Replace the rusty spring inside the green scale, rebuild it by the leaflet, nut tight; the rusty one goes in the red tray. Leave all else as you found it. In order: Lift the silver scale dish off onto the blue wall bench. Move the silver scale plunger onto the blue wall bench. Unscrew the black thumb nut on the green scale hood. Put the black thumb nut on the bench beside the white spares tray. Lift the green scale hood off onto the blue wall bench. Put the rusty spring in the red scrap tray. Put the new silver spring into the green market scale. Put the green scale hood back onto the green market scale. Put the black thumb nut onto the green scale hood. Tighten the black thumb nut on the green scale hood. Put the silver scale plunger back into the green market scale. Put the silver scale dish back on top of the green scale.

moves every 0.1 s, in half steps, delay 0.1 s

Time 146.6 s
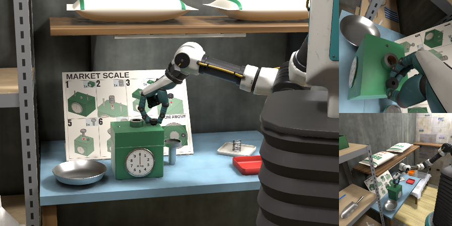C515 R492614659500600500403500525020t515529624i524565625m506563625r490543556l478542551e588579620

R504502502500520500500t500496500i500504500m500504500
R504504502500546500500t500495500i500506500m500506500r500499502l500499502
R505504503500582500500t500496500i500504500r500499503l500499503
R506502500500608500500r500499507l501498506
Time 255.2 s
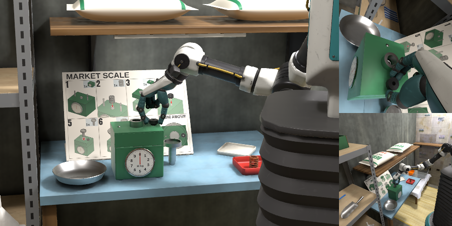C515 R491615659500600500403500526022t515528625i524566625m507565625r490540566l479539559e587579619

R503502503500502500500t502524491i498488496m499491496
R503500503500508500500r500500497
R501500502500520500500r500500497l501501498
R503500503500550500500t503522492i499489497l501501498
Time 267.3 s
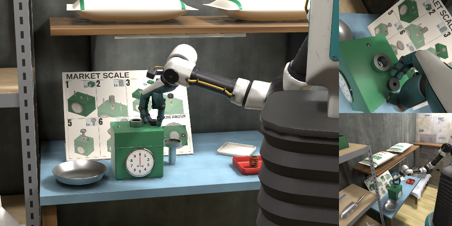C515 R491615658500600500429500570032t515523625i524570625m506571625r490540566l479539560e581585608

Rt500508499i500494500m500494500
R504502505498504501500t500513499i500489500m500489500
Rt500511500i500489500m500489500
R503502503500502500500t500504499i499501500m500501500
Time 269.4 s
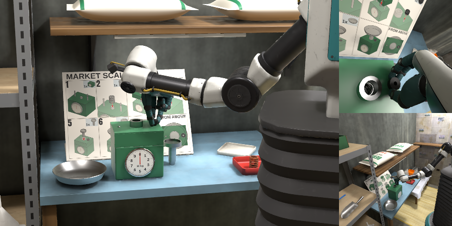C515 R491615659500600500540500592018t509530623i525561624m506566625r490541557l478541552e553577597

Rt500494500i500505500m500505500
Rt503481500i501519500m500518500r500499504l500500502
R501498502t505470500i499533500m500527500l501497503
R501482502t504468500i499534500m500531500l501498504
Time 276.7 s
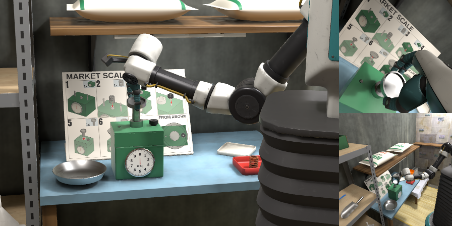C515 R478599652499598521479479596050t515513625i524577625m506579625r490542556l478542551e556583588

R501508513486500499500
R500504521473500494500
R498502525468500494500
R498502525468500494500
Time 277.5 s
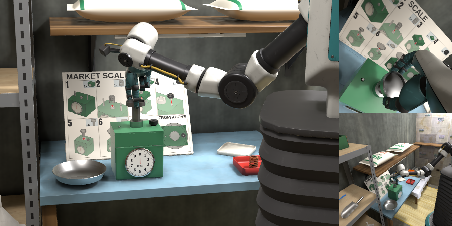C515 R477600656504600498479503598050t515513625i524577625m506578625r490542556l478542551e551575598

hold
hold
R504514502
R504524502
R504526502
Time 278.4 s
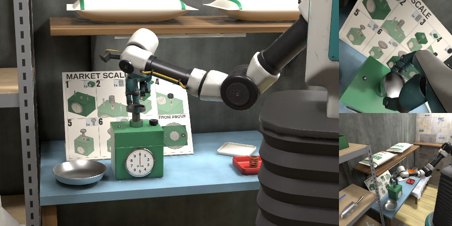C515 R477605656504600498479503598050t515513625i524577625m506578625r490542556l478542551e552576597

Rt500512499i499494499m500494499
Rt501500500i500500501m500499500
Rt500498500i500502500m500502500
Rt500497500i500504500m500504500
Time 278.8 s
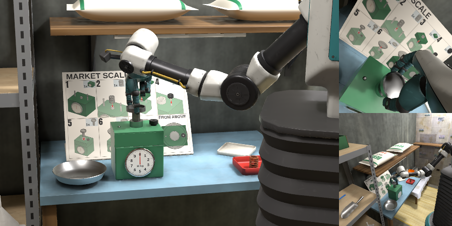C515 R477605656504600498479503598053t515510625i524578626m506579625r490542556l478542551e552576597

Rt500491500i500512500m500511500r500499502l500499501
R504500502i500511500r501497503l501497503
R504490502t500496500i500507500m500506500r500498506l500499504
R504480502r500499504l501499503
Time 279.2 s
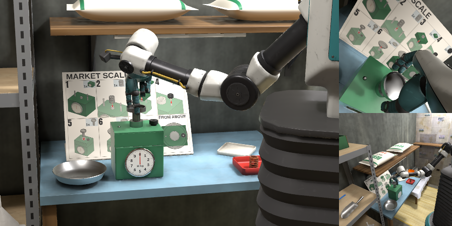C515 R477604656504600498479503598072t515503625i524589626m506590625r490540559l478540553e552576597

R504476502r500500503l501500506
R503478503r500500502
R503486503r500500502
Rr500500502
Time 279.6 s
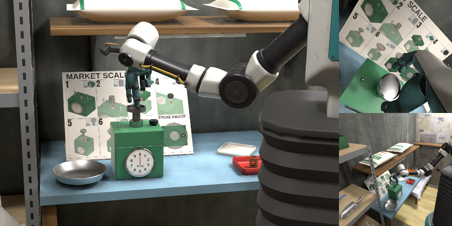C515 R477599656504600498479503598071t514504625i524589626m506590625r490540563l479539559e551575598

Rr500500502
Rr500500502
R503500500t501505500i500495500m500494500
R491490489503498503500t501511500i500489500m500488500
R476480476508492506500i500489500m500488500
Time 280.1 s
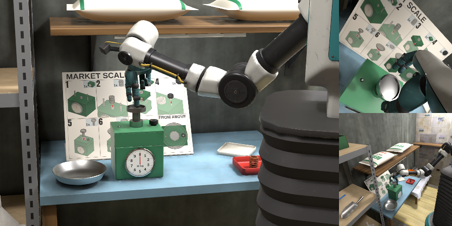C515 R476598655503600499478502598061t515508625i524584626m506584625r490540566l479540559e550575597

R455478454518484511500t500510500i500489500m500488500
R437486440526476515500t500510500i500488500m500488500
R428510436531472518500t500510500i500492500m500495500
R427536441534470521500t500509500i500494500m500495500
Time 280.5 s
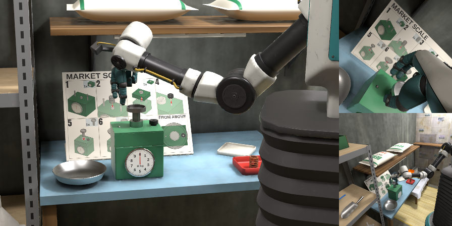C515 R463595645493599515464483592034t515521625i524570626m506570626r490540566l479540559e548578585

R434562446534468521500t500502499i500496499m500497499
R444578451534468521500t500509497i499492498m500492498r500501498l500500498
R459590453530472519500t500504499i499497499m500498499r500501500l500499500
R472598453527474519500t500511498i499495499m500496499r500500499l500500499
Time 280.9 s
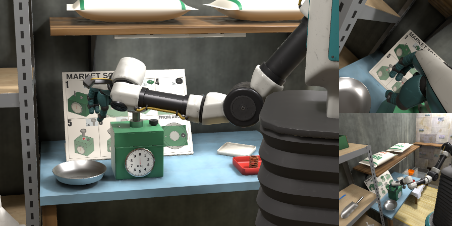C515 R450609635475590535451457575020t515529623i523563624m506564624r490541564l479539558e552583576

R490604453522478516500t499498501i500503501m500503501r500500502l500500501
R506606452516482512500t500502500i500499500m500498500r500499500
R523600453511488509500t500494502i501504501m500503501r500500501
R531596457507490505500
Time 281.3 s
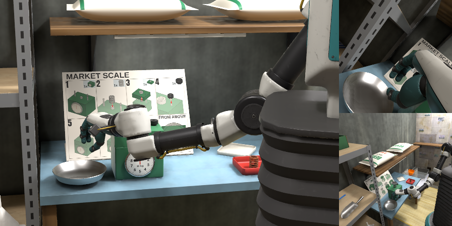C515 R449629624463582543446443562019t515530624i523564625m506565624r490540565l479539559e558587575

R530574471503494503500
R524552485
R514528495
R507510499
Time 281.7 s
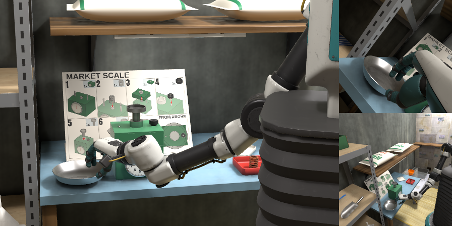C515 R453641620461581543445442560025t515527625i524567625m506567625r490540566l479539559e561588575

hold
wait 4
R504498502
hold
hold
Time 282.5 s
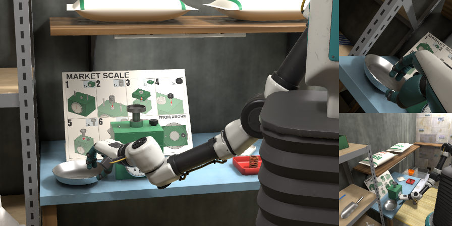C515 R453641620461581543445442560025t515527625i524567625m506567625r490540566l479539559e561588575

hold
R501514507t500507500i500495500m500496500
R495528512501500502500
R493532514t500507500i500495500m500495500
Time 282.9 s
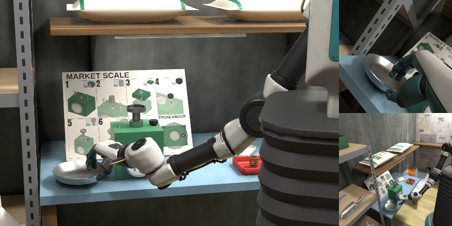C515 R452644621460581543446441560017t515531625i524563625m506564625r490540566l479539559e558587577

R495524512t500506500i500495500m500495500
R501514507t500505500i500495500m500495500
R504506505t500505500i500495500m500495500
Rt500506500i500495500m500495500
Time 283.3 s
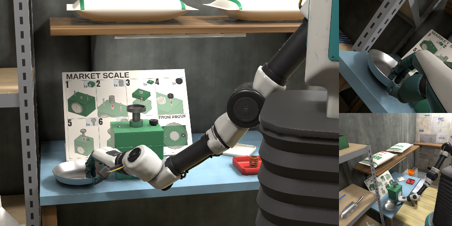C515 R451648622460581544446441560005t515538625i524557625m506558625r490540566l479539559e553583580

Rt500502500i500495500m500495500
R506498500t500500499i500494500m500495500
Ri499499499m500495500
Rt502524490i497490495m499492495r500500499l500500499
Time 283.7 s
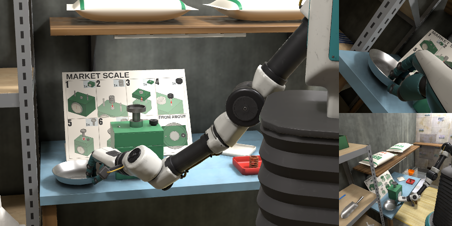C515 R451647623460581544446441560001t515537625i524554626m506553626r490540566l479539559e553583580

Rt505543477i495482491m499485490r500500497l500500497
Rt509552463i494474486m498478484l501500497
Rt509549464i494473485m499477484r500500497
R504494502t509548465i494472484m499476483r500500497l501501498
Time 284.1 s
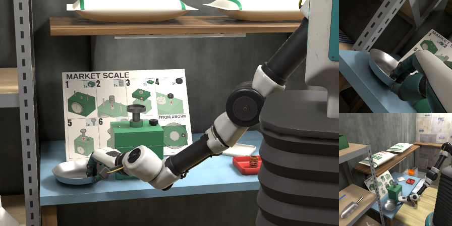C515 R451648622460581544446441560000t515543624i523554626m506553625r490540563l479539556e553583580

R504480502l501501498
R503462500r500500497l500500498
R503444500t508547465r500500497l500500498
R503430503500498500500
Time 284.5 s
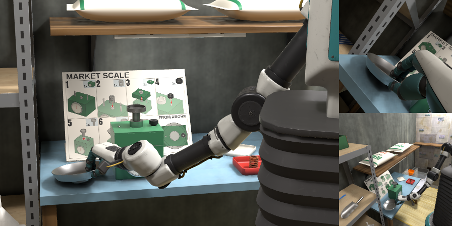C515 R450641622460581543445441560000t515543623i524555626m506554625r490540559l479540554e558586577

R503416513500494500500t508546466r500501498l500501498
R504406523500490500500
R509400532501490502500
R515400535501492502500m497475482r499501499l500501499
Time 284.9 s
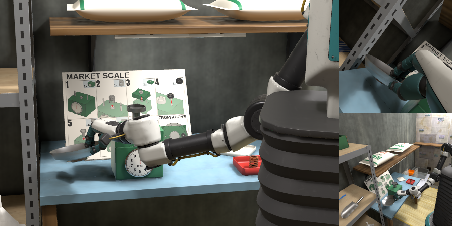C515 R450622626458581540442442557000t515544623i524555626m507554625r490541558l479541552e564590575

R522402537
R529402536502498499500
R539406535t508546467r500501499
R549412535
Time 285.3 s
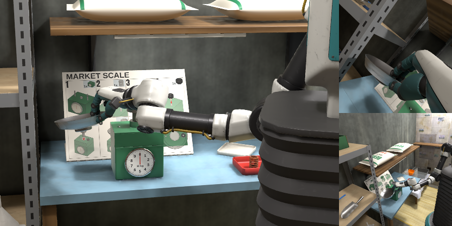C515 R455602633457581539440442555000t515544623i524555626m507554625r490542557l478542551e567591576

R563422535
R577434534501500502500
R589450532
R596466528
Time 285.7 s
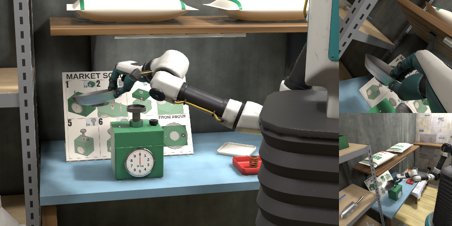C515 R470587639456581539440441554000t515544623i524555626m507554625r490542556l478542551e577594582

R602480525
R596490522
R577500518500500500500m497474481r500501499
R554506514
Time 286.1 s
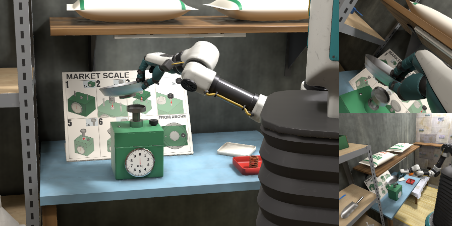C515 R489584643456581539440441554000t515544623i524555626m507554625r490542556l478542551e596594592

R528508508
hold
R504502502
hold
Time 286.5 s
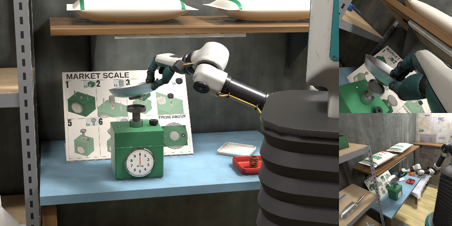C515 R492585644456581539440442554000t515544623i524555626m506554625r490543556l478542551e600594594

R505504503501500502500
R507518505
R510534505t508545468
R508542503
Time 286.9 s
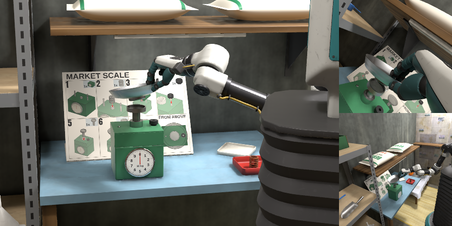C515 R492589644456581539440441554000t515543623i524555626m506554625r490543556l478542551e602594594

R505540503
R504532502
R504524502
R504520502
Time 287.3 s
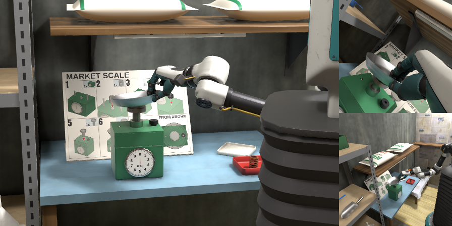C515 R492595644456581539440441554000t515543623i524554626m506554625r490543556l478542551e604594592

R504520505
R504520505
R503518503
R504514502
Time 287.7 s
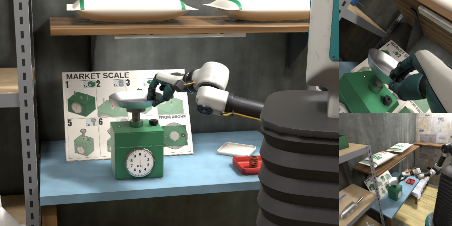C515 R492598644456581539440441554000t515543623i524554626m506554625r490543556l478542551e604595591

hold
hold
hold
R504504505t503526488i496485493m499486492
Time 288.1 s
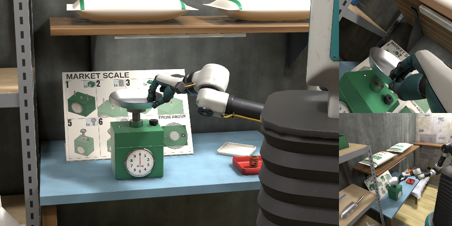C515 R492598644456580539440441554000t516543624i524554626m506553625r490543556l478542551e605595591

Rt500501500i500500501m500499500
Rt501498500i501502500m502502500
Rt502497499i502505500m503504500
Rt501490499i500510499m501510500r500499502l500499501
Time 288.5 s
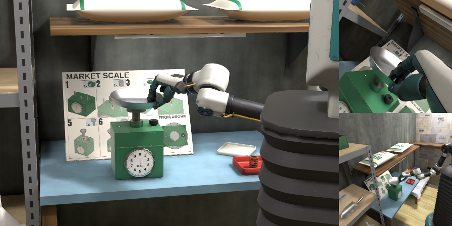C515 R493599644456581539440441554002t515540624i524557626m506556625r490543556l478542551e605595591

R504498502t500475499i501521498m501525499r500496503l500500503
R509484495t500468500i500530499m501531500r500498506l500499503
R518468490t500464501i500535500m500535500r500499504l501497504
R525460489i499523500m500522500r500500503l501498505
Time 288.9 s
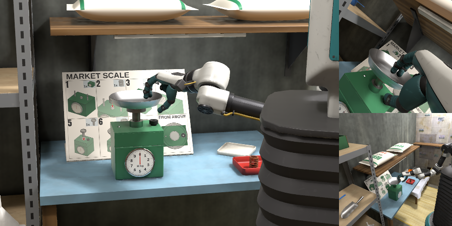C515 R494595643456581539440441554066t515508625i524588626m507589625r490540561l478540555e605595591

R530456489r500500502l500500503
R539450487i500502500m500502500r500500502l500501503
R548442485r500500502l500500502
R545450490r500500502
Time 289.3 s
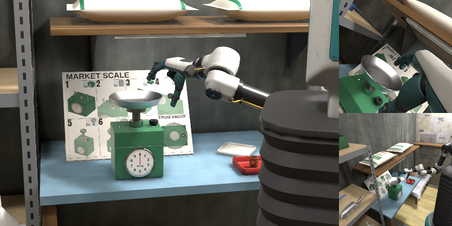C515 R501584639456581539440441554090t515494625i524600625m507599625r490540563l478540559e611593594

R536464495r500500502
R521484500r500500502
hold
hold
